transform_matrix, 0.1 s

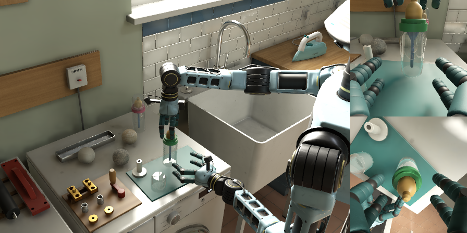R 594 -45 1019, -1 -1 -100, 33 -94 0, 68, tips 19 -42 131, 19 42 131, -19 42 131, -19 -42 131. L 507 -12 914, 96 -28 -8, -28 -96 0, 76, tips 19 46 131, 19 -46 131, -19 -46 131, -19 46 131. Base. Camera 67 909 1785, 39 -74 -55, -87 -49 3
right matrix: 0.942 0.334 -0.014 0.594 0.334 -0.943 -0.008 -0.045 -0.016 0.003 -1.000 1.019; gripper: 0.068; thumb: 0.019 -0.042 0.131; index: 0.019 0.042 0.131; middle: -0.019 0.042 0.131; ring: -0.019 -0.042 0.131
left matrix: 0.079 -0.277 0.958 0.507 -0.023 -0.961 -0.276 -0.012 0.997 0.000 -0.082 0.914; gripper: 0.076; thumb: 0.019 0.046 0.131; index: 0.019 -0.046 0.131; middle: -0.019 -0.046 0.131; ring: -0.019 0.046 0.131
base: 0.000 0.000 0.000

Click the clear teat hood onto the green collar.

right matrix: 0.874 0.485 0.038 0.589 0.484 -0.874 0.035 -0.030 0.050 -0.012 -0.999 1.048; index: 0.019 0.043 0.131; middle: -0.019 0.043 0.131
left matrix: 0.116 -0.368 0.923 0.465 -0.050 -0.930 -0.364 0.041 0.992 -0.004 -0.127 0.923; thumb: 0.019 0.047 0.131; index: 0.019 -0.047 0.131; middle: -0.019 -0.047 0.131; ring: -0.019 0.047 0.131
